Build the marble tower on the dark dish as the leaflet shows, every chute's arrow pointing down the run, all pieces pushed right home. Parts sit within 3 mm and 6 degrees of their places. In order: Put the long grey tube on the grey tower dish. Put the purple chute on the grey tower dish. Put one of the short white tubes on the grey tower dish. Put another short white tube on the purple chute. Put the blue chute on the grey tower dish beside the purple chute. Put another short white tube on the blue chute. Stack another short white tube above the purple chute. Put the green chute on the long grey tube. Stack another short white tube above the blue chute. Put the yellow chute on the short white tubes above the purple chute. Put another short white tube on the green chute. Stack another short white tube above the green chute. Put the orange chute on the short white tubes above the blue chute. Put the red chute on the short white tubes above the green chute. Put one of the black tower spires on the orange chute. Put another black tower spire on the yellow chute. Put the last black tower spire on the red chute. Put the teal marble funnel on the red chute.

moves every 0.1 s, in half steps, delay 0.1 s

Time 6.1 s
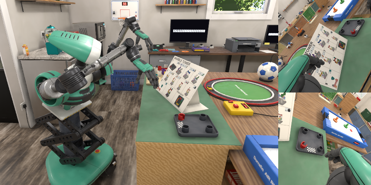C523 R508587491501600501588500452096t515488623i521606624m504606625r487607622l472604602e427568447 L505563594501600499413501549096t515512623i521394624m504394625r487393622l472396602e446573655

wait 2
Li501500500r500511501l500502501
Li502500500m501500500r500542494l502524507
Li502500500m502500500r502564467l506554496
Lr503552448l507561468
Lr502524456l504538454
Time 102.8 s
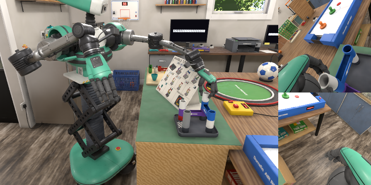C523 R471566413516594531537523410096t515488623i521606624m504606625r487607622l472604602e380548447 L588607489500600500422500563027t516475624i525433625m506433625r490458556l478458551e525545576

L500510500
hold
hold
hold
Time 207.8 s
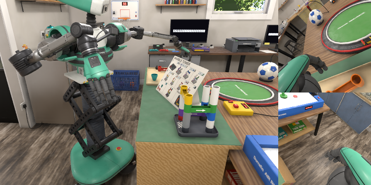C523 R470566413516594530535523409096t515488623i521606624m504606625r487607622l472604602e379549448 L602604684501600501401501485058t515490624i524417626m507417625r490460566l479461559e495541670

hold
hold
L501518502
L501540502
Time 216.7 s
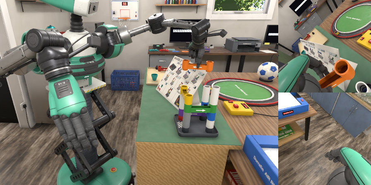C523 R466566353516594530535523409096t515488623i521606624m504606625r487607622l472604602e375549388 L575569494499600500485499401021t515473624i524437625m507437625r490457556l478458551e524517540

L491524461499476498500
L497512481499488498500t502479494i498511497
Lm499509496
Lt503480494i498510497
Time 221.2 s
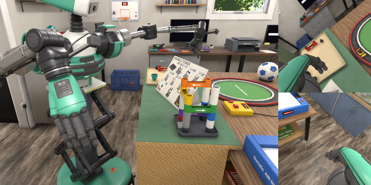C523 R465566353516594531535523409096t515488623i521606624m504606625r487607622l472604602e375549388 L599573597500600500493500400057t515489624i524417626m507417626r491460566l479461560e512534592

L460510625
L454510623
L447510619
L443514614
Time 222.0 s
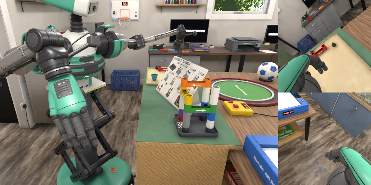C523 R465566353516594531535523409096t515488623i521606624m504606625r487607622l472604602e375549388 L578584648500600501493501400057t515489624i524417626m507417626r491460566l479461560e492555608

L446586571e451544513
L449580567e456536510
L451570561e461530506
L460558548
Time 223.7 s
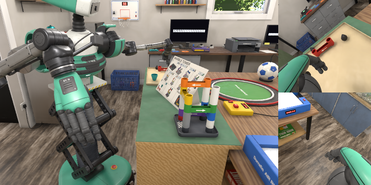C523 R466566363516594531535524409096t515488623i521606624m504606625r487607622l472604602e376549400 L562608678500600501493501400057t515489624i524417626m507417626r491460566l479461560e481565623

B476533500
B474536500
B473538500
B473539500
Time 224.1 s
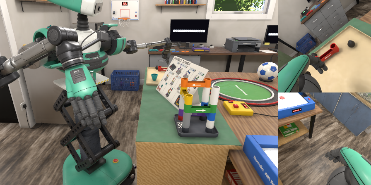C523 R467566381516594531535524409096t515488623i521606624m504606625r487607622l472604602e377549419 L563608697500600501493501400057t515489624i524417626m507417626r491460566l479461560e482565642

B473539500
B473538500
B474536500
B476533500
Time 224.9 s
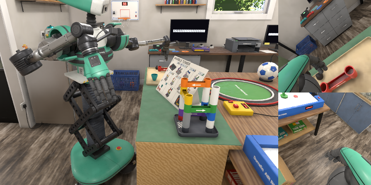C523 R470566417516594530535523409096t515488623i521606624m504606625r487607622l472604602e380549453 L566608733500600501493501400057t515489624i524417626m507417626r491460566l479461560e484565676

L498496497 B492510500
B496505500
hold
hold
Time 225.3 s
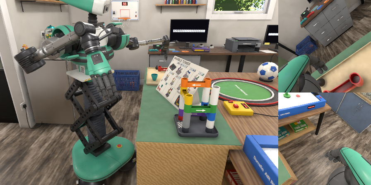C523 R470566422516594530535523409096t515488623i521606624m504606625r487607622l472604602e380549457 L566608738500600501493501400057t515489624i524417626m507417626r491460566l479461560e485565680

hold
hold
hold
hold
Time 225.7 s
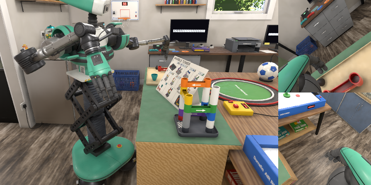C523 R470566422516594530535523409096t515488623i521606624m504606625r487607622l472604602e380549457 L566608738500600501493501400057t515489624i524417626m507417626r491460566l479461560e484565680

hold
L500514500
L500530500
L500548500
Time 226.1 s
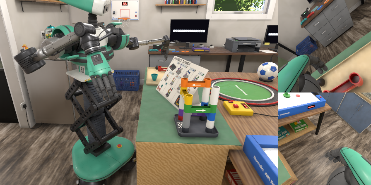C523 R470566422516594531535523409096t515488623i521606624m504606625r487607622l472604602e380549457 L566610738500600501494501400057t515489624i524417626m507417626r491460566l479461560e485565680

L502556499
L501550497
L501536497
L498518501502500499500
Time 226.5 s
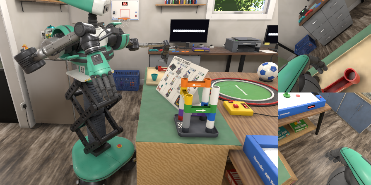C523 R470566422516594530535523409096t515488623i521606624m504606625r487607622l472604602e380549457 L566621737500600501493501400057t515489624i524417626m507417626r491460566l479461560e485568679

L500504500
hold
hold
hold
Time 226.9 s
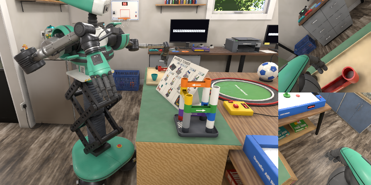C523 R470566422516594531535523409096t515488623i521606624m504606625r487607622l472604602e380549457 L566623737500600502493502400057t515489624i524417626m507417626r491460566l479461560e485568678

hold
L498500501
hold
L498498501
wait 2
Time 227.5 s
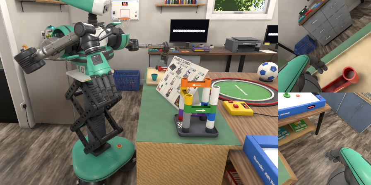C523 R470566422516594530535523409096t515488623i521606624m504606625r487607622l472604602e380549457 L566622738500600502493502400057t515489624i524417626m507417626r491460566l479461560e485568679

hold
L500518500t500494500i500505500m500506500
L500538500t500489500i500511500m500512500
L500546500t500488500i500511500m500512500
L500544500t500489500i500512500m500513500
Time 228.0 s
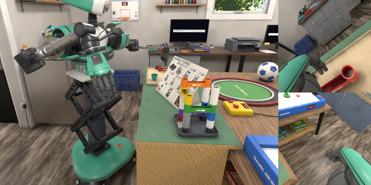C523 R470566422516594531535523409096t515488623i521606624m504606625r487607622l472604602e380549457 L566628738500600502493502400042t515482625i524424626m507425626r491460566l479461560e486569678

L500538500t500490500i500512500m500506500
L500528500t500492500i500506500m500506500
L500516500t500496500i500505500m500504500
Lt501487496i499508497m499508497r500500499l500500499
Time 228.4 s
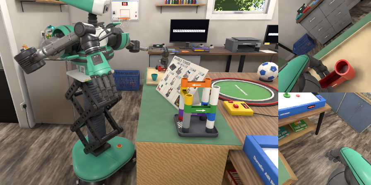C523 R470566422516594531535523409096t515488623i521606624m504606625r487607622l472604602e380549457 L566635738500600502493502400024t515473625i524434626m507434626r491460566l479461560e488571676

Lt503473489i498516494m499514493r500500497l500500497
Lt504467486i497518493m499516492l501500497
Lt503469487i498516494m499514493r500500497
Lt504466486i497517494m499515493r499500497l501499498
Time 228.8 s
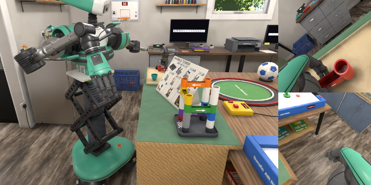C523 R470566422516594530535523409096t515488623i521606624m504606625r487607622l472604602e380549457 L566636738500600502493502400021t515472624i523436625m506436625r491460563l479461557e488571676

L500496500t504468486i498517494l500500498
L500480500t504470488i498516495m499514494r500500497l500500498
L501458494498502501500t503472489i498515495r500499497l500500498
L505436471498512501500t503473490m500513495l500499498e470498513
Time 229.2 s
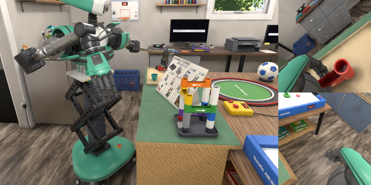C523 R470566422516594530535523409096t515488623i521606624m504606625r487607622l472604602e380549457 L566633737500600501493501400021t515471624i524436625m506436625r490460560l479460555e486570677

L505422442500522500500t503475491i498514495m500512495r500499498l500499498
L507416419500530500500t502476491i499513495m500511495r500499498l500499498
L511416404500536500500t502477492i499513496
L511418397500538500500t502478492i498512496m499510496r500499499l500499499
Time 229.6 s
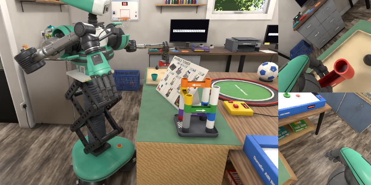C523 R470566422516594530535523409096t515488623i521606624m504606625r487607622l472604602e380549457 L568616724500600502476502403021t515472624i524436625m506436625r490458557l478459552e476570681

L512420394498538501500t502476492i498513496m499511496r499499499l500499499
L512422394498536501500t502476491e492496503
L513422393498536501500e504498499
L513422393498536501500
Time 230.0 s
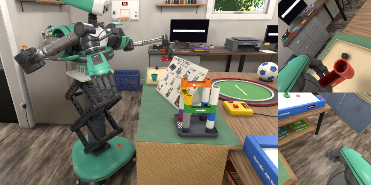C523 R470566422516594530535523409096t515488623i521606624m504606625r487607622l472604602e380549457 L570599701501600502450502413021t515472624i524436625m506436625r490458556l478458551e473568682

L512424391498534501500
L512424391498532501500t503475491i498514495m500512495r500499500
L514424390498532501500
L514424390498532501500e548482493
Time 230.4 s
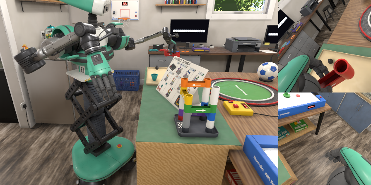C523 R470566422516594530535523409096t515488623i521606624m504606625r487607622l472604602e380549457 L573583677501600502431502428021t515472624i524436625m506436625r490457556l478458551e479564682

L514426390498530501500
L513426389498530501500
L512432387498528501500
L513450381498528501500
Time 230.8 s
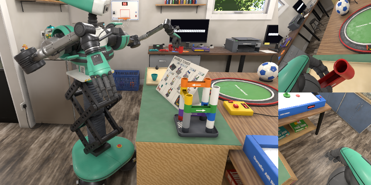C523 R470566422516594530535523409096t515488623i521606624m504606625r487607622l472604602e380549457 L576567653500600501416501446021t515472624i524436625m506436625r490457556l478458551e492557679

L514468376500528500500
L515484373499528498500
L514492371497528499500
L514494371498526501500
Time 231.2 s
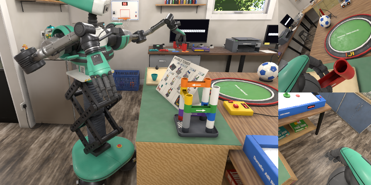C523 R470566422516594530535523409096t515488623i521606624m504606625r487607622l472604602e380549457 L579561625501600501406501465021t515472624i524436625m506436625r490457556l478458551e504546673

L515494370498522501500
L514496369499520498500
L514496369499520498500
L515498370497518499500e548444430
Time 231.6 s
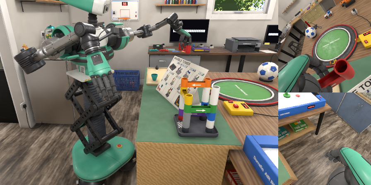C523 R470566422516594530535523409096t515488623i521606624m504606625r487607622l472604602e380549457 L581561596500600501402500481021t515472624i524436625m506436625r490457556l478458551e516534661

L515498370497516499500e544440421
L516494372499516498500
L515496370499514498500
L515498370497512499500
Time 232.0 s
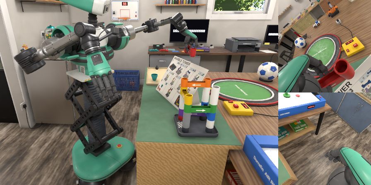C523 R470566422516594530535523409096t515488623i521606624m504606625r487607622l472604602e380549457 L584561567499600500400499494021t515472624i524436625m506436625r490457556l478458551e526523641

L515498370497510499500
L515498370499508498500e516476382
L517498369498506497500e506484379
L516498372498504497500e497494372
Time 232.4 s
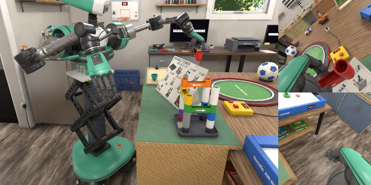C523 R470566422516594530535523409096t515488623i521606624m504606625r487607622l472604602e380549457 L587561539499600500400499501021t515472624i524436625m506436625r490457556l478458551e529518615

L513500379499504498500e487504375
L512498399e480508389
L512498423
L509498458
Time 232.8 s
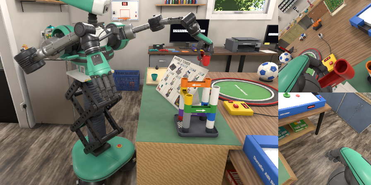C523 R470566422516594530535523409096t515488623i521606624m504606625r487607622l472604602e380549457 L589562514498600500400498504021t515472624i524436625m506436625r490457556l478458551e525520590

hold
L504496502
hold
L501498502499500498500
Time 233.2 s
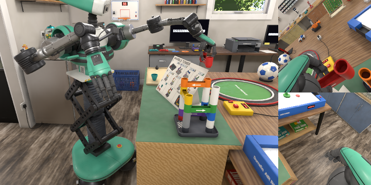C523 R470566422516594530535523409096t515488623i521606624m504606625r487607622l472604602e380549457 L590562511499600500400499503021t515472624i524436625m506436625r490457556l478458551e524520588

B504494500
B512483500
B520472500
B526464500
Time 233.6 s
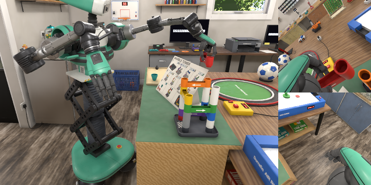C523 R470565418516594530535523409096t515488623i521606624m504606625r487607622l472604602e379549449 L590561507500600498400500503021t515472624i524436625m506436625r490457556l478458551e524520580

B529459500
B530458499
B528460499
B524466500
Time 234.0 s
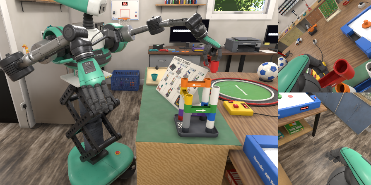C523 R468566393516594531535524409096t515488623i521606624m504606625r487607622l472604602e377549427 L588562482500600499400500504021t515472624i524436625m506436625r490457556l478458551e523520558

B518475500
B510486500
hold
hold
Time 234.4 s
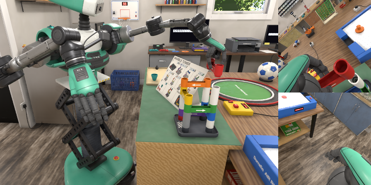C523 R467567382516594531535524410096t515488623i521606624m504606625r487607622l472604602e377549418 L587562471500600500400500503021t515472624i524436625m506436625r490457556l478458551e522520549

hold
hold
hold
hold
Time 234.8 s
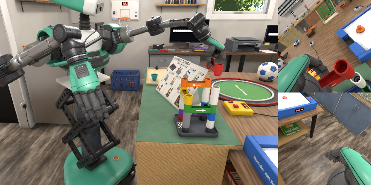C523 R467566383516594530535523409096t515488623i521606624m504606625r487607622l472604602e377549418 L587561472500600499400500503021t515472624i524436625m506436625r490457556l478458551e522520550

Lt504475491i497515495m499513494
hold
hold
Lt503473490
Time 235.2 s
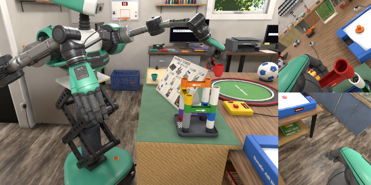C523 R467566383516594530535523409096t515488623i521606624m504606625r487607622l472604602e377549418 L587562472500600499400500503021t516472624i523436625m506436625r490457556l478458551e522520550

L499500498t503472489i498516494m500513494
L499500498t503471489
hold
L498500501i499517494
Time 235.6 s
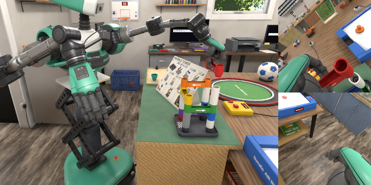C523 R467566383516594531535523409096t515488623i521606624m504606625r487607622l472604602e377549418 L587562472500600499400500503021t516472624i522436625m506436624r490457556l478458551e522520549

hold
hold
hold
L500518500501502502500t502473490i498515495m499512495
